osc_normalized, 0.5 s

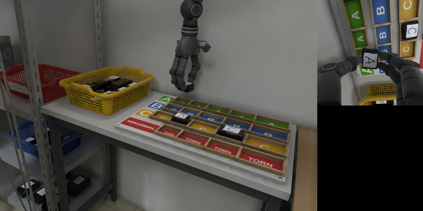R 693 -329 111, 3 0 -100, -99 10 -3, 40, tips 0 -32 176, 15 31 178, -15 31 178. Base. Camera -123 -772 398, 76 52 -39, 59 -81 5

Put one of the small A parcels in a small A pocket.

[0.212, -0.254, -0.190, 0.006, 0.002, 0.295, 0.67, 0.000, 0.000, 0.000, 0.000, 0.000, 0.000, 0.000, 0.000, 0.000, 0.000, 0.000, 0.000]
